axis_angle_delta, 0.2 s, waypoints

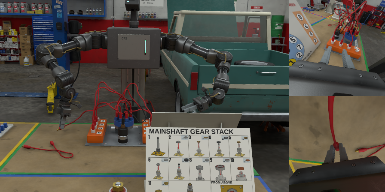R 473 -422 59, 10 -18 -98, 87 49 0, 15. L 528 291 184, 15 -94 -32, -99 -15 0, 34. Base. Camera 2130 -23 697, -96 5 -26, 4 100 2

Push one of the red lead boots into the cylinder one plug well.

right position: 0.0 0.0 0.5; rotation: 0.57 -0.69 0.44 0.1; gripper: 0.0
base: 0.0 0.0 0.0
